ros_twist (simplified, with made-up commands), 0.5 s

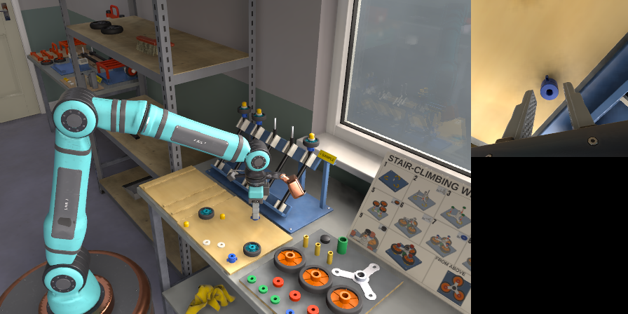R 480 516 40, 0 0 -100, -64 77 0, 36. Base. Camera 1237 -387 924, -60 63 -49, 74 68 -2

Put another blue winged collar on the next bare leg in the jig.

twist: {linear: {x: -0.001, y: -0.001, z: -0.011}, angular: {x: 0.00, y: 0.00, z: 0.00}}
gripper: {position: 0.036}
cmd_vel: {linear: {x: 0.000, y: 0.000}, angular: {z: 0.000}}
